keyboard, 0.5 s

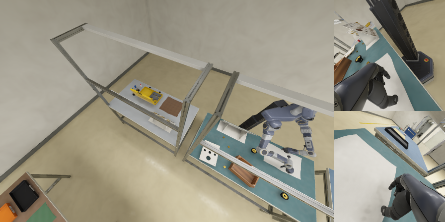R 1465 1644 100, 1 100 0, 84 -1 -54, 32, tips 15 14 124, 15 79 125, 6 44 74, -10 40 66, -21 39 60. L 1588 1643 317, -1 100 1, 84 1 -54, 32, tips 15 -14 124, 15 -79 126, 6 -43 74, -10 -40 66, -22 -39 60. Base. Camera 2501, -2 86 52, 100 3 0

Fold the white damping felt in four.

R> f21 x1 L> f21 x1
